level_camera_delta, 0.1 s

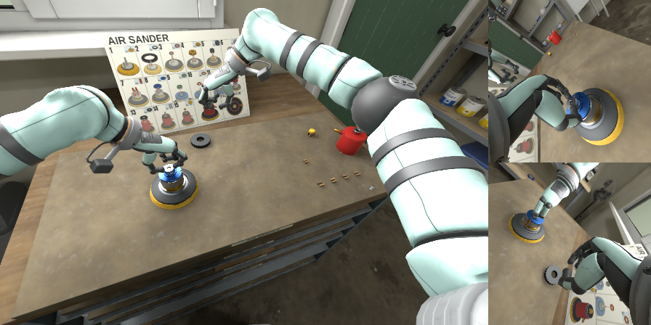R -49 312 467, -1 100 0, -98 -1 -18, 4, tips 14 27 90, 15 51 92, 5 36 62. L -149 382 310, 0 100 0, -88 0 -48, 8, tips 16 -26 90, 17 -56 92, 5 -37 57. Base. Head -21 36. Camera 478, 6 74 67, 100 -8 0

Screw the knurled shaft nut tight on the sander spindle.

R500500500500500500499t500500500i500500500m500500500 L501503500500530500492t500484491i501517491m500500499 B500500500
